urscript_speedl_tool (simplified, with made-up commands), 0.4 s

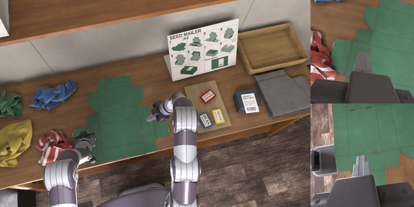R -32 1217 396, -60 79 -14, -24 -1 97, 0. L -344 1222 323, -15 77 62, 97 0 23, 0. Base. Camera 1390, 0 93 37, 100 0 0

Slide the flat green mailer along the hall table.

right: speedl(in_tool([-0.039, -0.002, 0.050, 0.00, 0.00, 0.00]), a=5)
right: rq_move(255)
left: speedl(in_tool([-0.039, 0.001, 0.048, 0.00, 0.00, 0.00]), a=5)
left: rq_move(254)
set_base([0.000, 0.000, 0.000])
